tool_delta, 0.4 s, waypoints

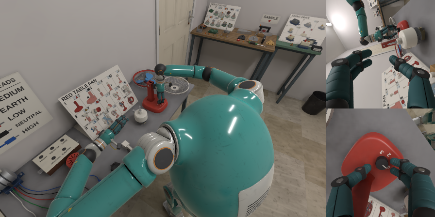R -9 724 805, -1 100 0, 26 0 -97, 39, tips 0 -28 145, 12 27 147, -12 28 147. L -190 619 506, 52 0 85, -30 94 18, 36, tips 0 27 145, 12 -26 146, -12 -26 147. Base. Camera 796, 2 71 70, 100 -2 0

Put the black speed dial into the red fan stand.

R499498498499501499494t500504500i500495500m500495500 L500500500500500500501t500500500i500500500m500500499 B500500500
